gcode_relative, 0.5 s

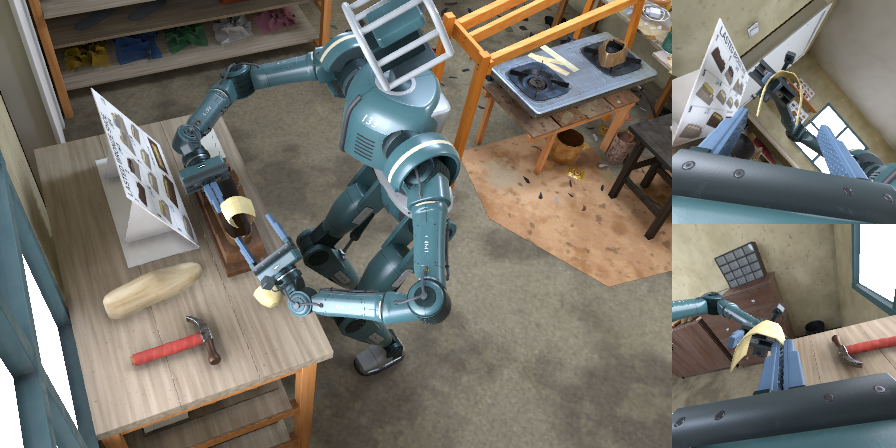R 514 81 240, -10 98 -19, 99 8 -10, 3. L 452 150 201, 26 -89 37, -81 1 59, 86. Base. Camera 763 1140 1476, -30 -57 -77, -91 40 7

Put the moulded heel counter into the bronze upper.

T1 G91 G1 X-10.9 Y-3.1 Z-6.9 A-25.3 B-7.1 C10.5 S0.0
T2 G91 G1 X-16.0 Y31.7 Z9.0 A25.1 B-9.0 C-9.9 S85.9
